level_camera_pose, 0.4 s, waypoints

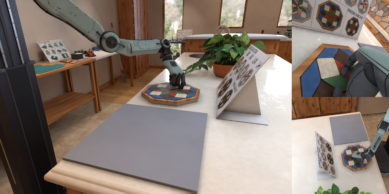R 169 356 1056, 0 100 0, 42 0 -91, 19, tips 22 30 129, 23 82 130, 8 54 76, -14 52 67. Base. Camera 1297, -1 36 93, 100 3 0
R542589514500600500542500409019t500500500i500500500m500500500r500500500 B500500500

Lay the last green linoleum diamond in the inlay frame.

R542589514500600500542500409023t500498500i500502500m500499500
